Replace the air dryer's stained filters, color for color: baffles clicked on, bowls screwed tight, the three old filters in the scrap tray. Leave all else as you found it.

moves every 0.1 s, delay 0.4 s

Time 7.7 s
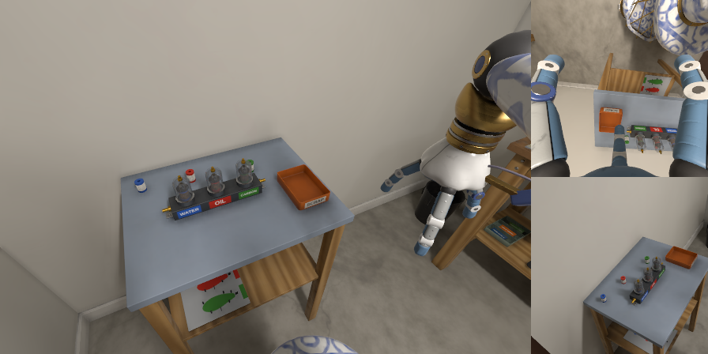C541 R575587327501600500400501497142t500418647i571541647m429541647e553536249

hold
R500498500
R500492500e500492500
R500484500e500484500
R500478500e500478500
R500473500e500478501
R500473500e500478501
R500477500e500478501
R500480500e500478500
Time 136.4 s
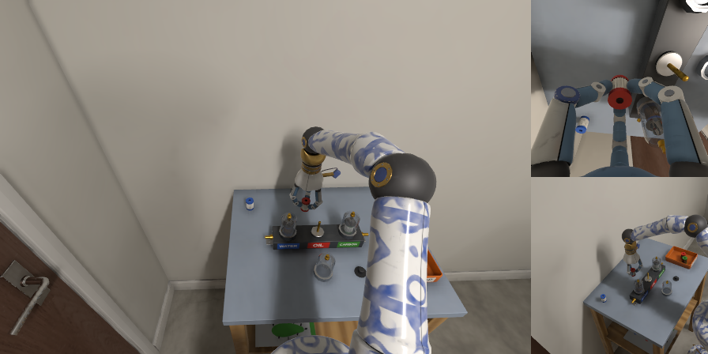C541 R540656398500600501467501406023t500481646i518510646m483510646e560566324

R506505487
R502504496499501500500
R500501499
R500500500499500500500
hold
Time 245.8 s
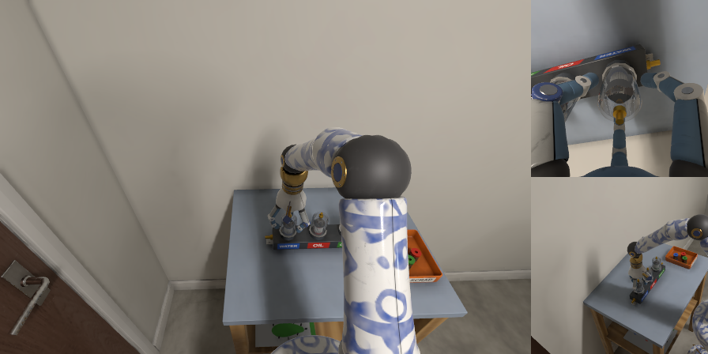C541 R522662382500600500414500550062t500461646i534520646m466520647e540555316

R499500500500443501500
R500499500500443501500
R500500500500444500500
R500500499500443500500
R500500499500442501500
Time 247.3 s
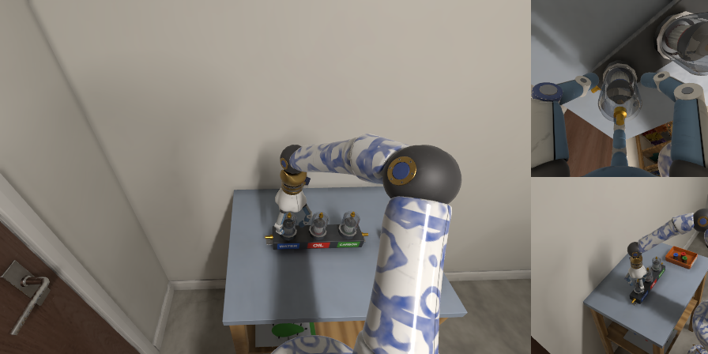C541 R522661382500600500541500409062t500461646i534520646m466520647e560561320

R500500500500502500500t500504501i497498501m504498500
Rt500504501i496498501m504498500
R500499500500501500500t500504500i496498500m504498500
R500499500500501500500t500505500i495497500m504498500
Rt500501500i495497500m504498500
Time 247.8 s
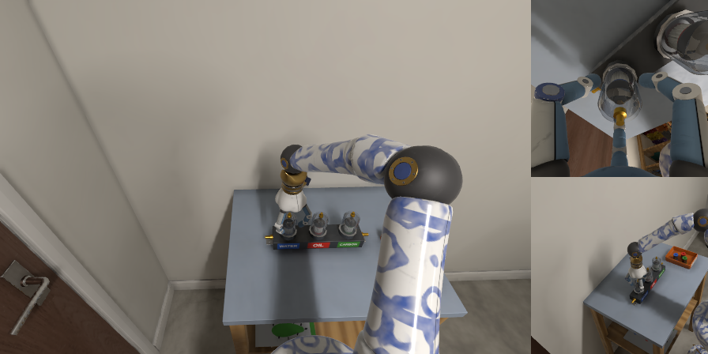C541 R522661382500600500539500408055t500465646i531518646m469518647e559561320

R500500500500501500500t500506498i492496497m508495497
R500500500500502500500t500518493i478487490m521487490
R500500500500504500500t500528487i466481480m533481480
R500499500500515500500t500530485i464480477m535479477
R500499500500529500500m534479478
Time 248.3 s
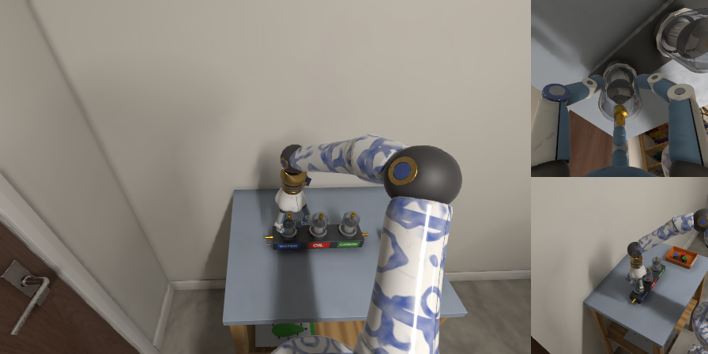C541 R522661382500600500538500407048t500469647i528516647m473516647e559561320

R500499499500542499500
R500499499500551499500t500528486
R500499499500555499500m534478478
R500499499500557500500
R500499499500557500500
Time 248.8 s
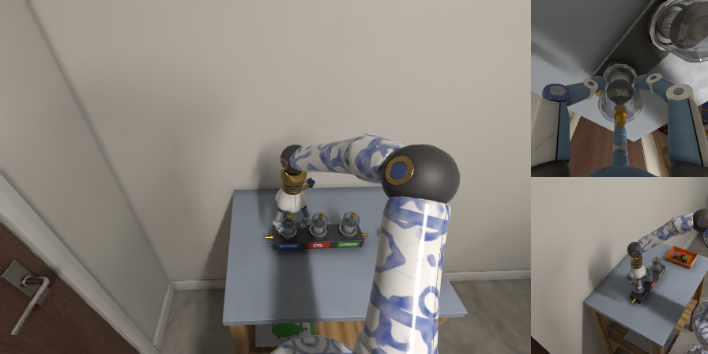C541 R522662382500600500509500400043t500471646i526515646m474516646e556560319

R499499499499556500500
R499499500499556499500
R499499500500556499500
R499499500500557499500
R499499500500556500500
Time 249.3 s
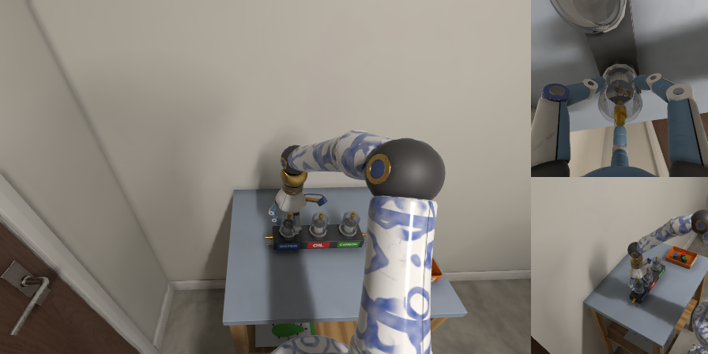C541 R522662382500600500421500438043t500471646i526515646m474516646e548556317

R499499500500556500500
R499499500499556500500i464482478m533478478
R499499500499557500500
R499499500500556500500
R499499500500556499500
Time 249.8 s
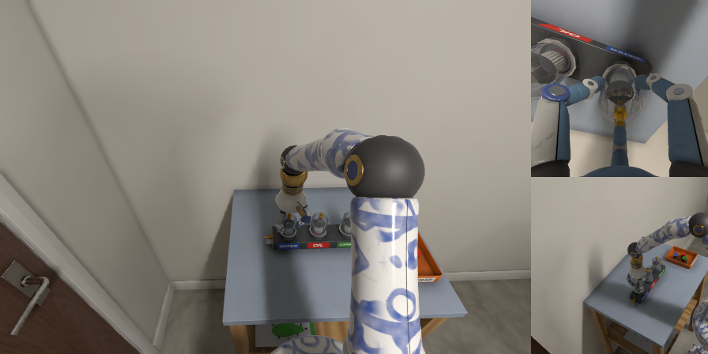C541 R522662382500600500406500534043t500471646i527514646m475516646e540554316

R499499500499556500500
R500499501499556500500
R500499500500556500500
R500499500500555499500
R500499500500555500500
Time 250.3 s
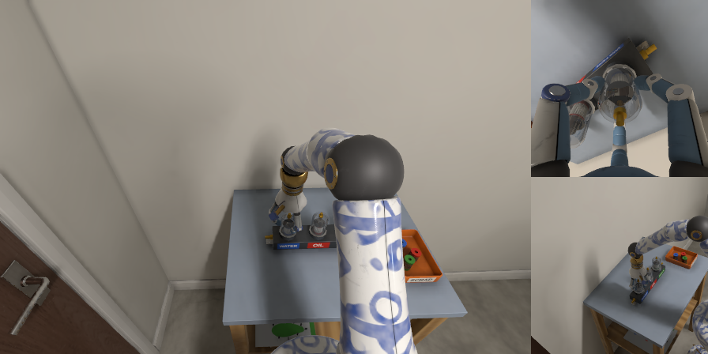C541 R522662382500600500479500598043t500471646i526515646m474515646e533554315

R500499500500556500500
R500499500500556500500
R500499500499556500500
R500499500499556500500
R500499500500556500500
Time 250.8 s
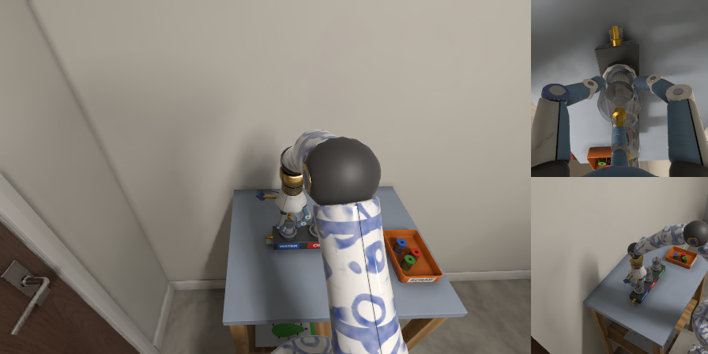C541 R522662382500600500571500570043t500471646i526515646m474515646e525554314

R500499500500554500500
R500499500500546500500
R500499500500536500500
R500499500500526500500
R500499500500520500500m532476478
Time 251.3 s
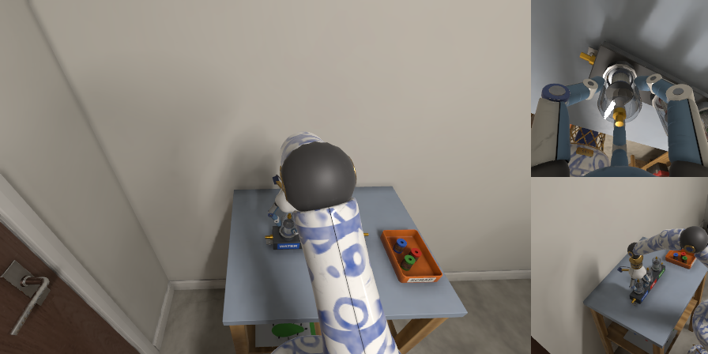C541 R522662382500600500597500477043t500471646i526515646m474515646e518556313

R500499500500517500500
R500499500500516500500
R500499500500513500500
R500499500500509500500
R500499500500507500500i463484477m531475478
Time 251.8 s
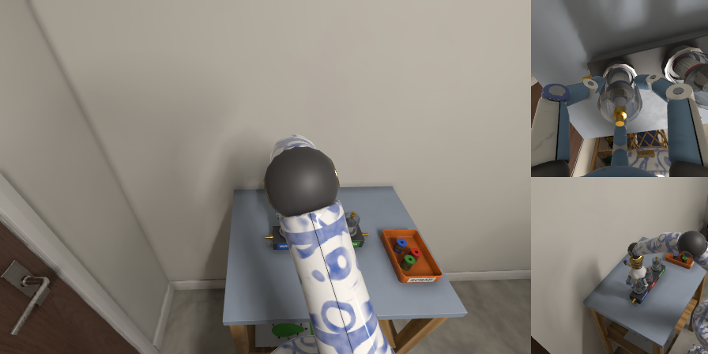C541 R522662382500600500571500430043t500471646i527514646m475516646e514557313

R501499500500506500500
R501499500500507500500i461486478m529473479
R501499500500507500500
R501499500500507500500
R500500500500498500500i460489477m528471478
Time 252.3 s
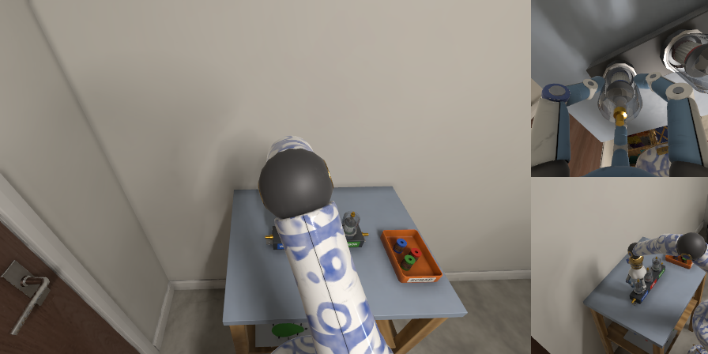C541 R522662382500600500558500419043t500471646i528512646m476517645e513557313

hold
hold
Rm528470478
Ri460489478
Rt500516494i476493490m518482490
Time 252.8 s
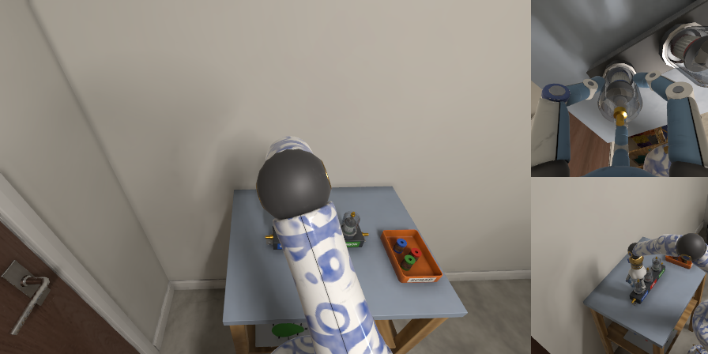C541 R522662382500600500557500418043t500471646i528512646m476518646e513557313

R500499500500501500500t500502500i497499500m502498500
R500499500500500500500t500499500i501500500m499500500
Rt500499500i501501500m499500500
R500500500500501500500t500499499m499500499
R500500500500502500500t500498500i501501500m498500500
Rt500493500i504505500m493502500
R500500500500501500500i505506500m492501501
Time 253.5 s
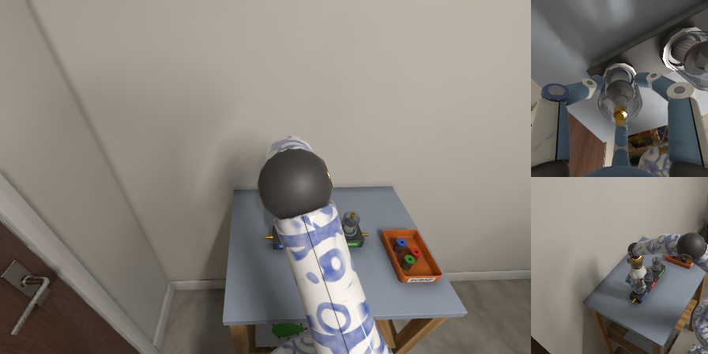C541 R522662382500600500558500418048t500468646i530513647m474519646e513557313

R500497500i503505500m494501500
R500491500m497500500
R500482499
R501474499i499500500
R501467496
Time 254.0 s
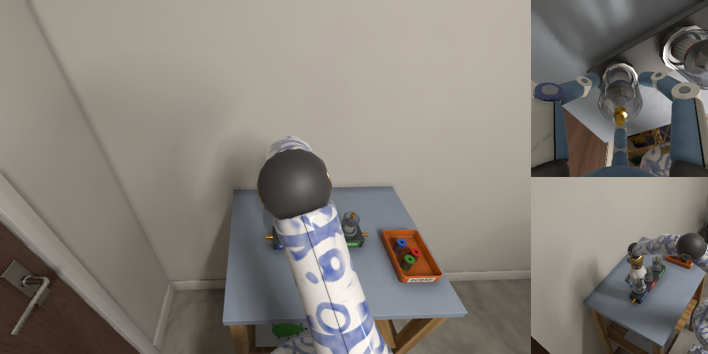C541 R522662382500600500556500417061t500462646i534518647m467520646e513557312

R502464487
R503463478
R504464471
R504465469
R504469470
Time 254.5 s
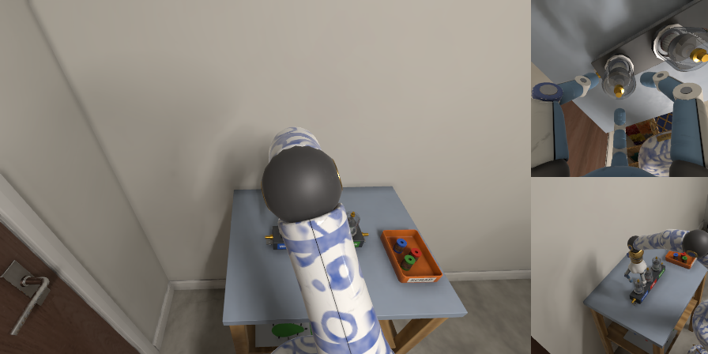C541 R522648379500600501556500417062t500461646i534519647m466520646e515551305

R504474475
R503482482
R502488488
hold
R500499499499500500500
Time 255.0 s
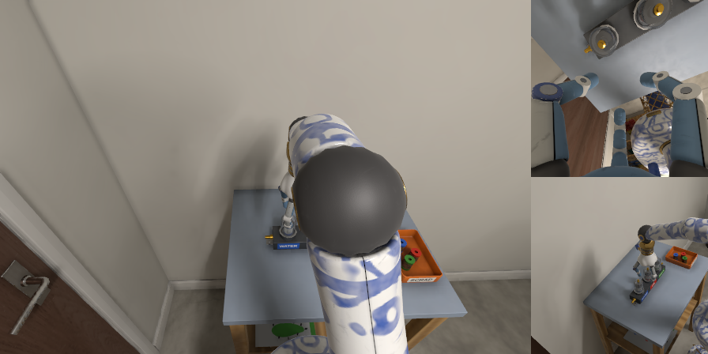C541 R524631365500600501556501417062t500461646i534519647m466520646e523540288

hold
R500500500
hold
hold
hold
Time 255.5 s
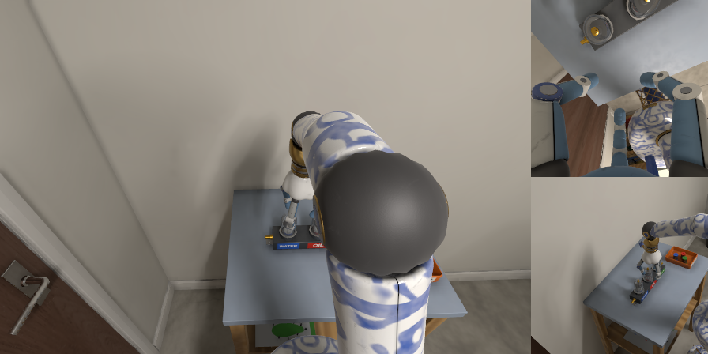C541 R525628362500600500556500417062t500461646i534519647m466520646e525539285

hold
hold
hold
hold
hold
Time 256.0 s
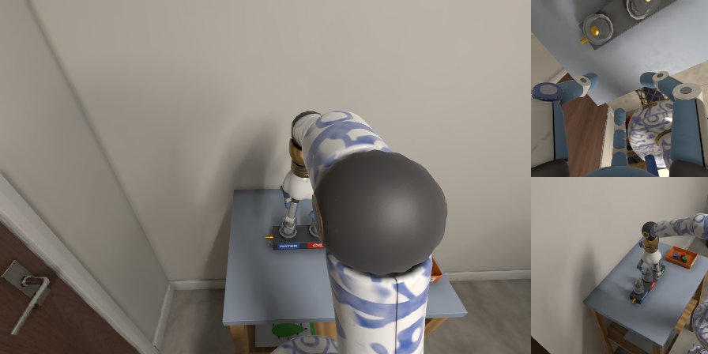C541 R525628362500600500556500417062t500461646i534519647m466520646e525539285

hold
hold
hold
hold
hold
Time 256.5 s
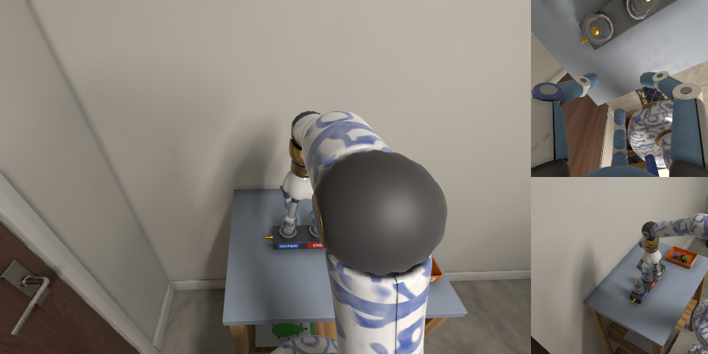C541 R525628362500600500556500417062t500461646i534519647m466520646e525539285

done
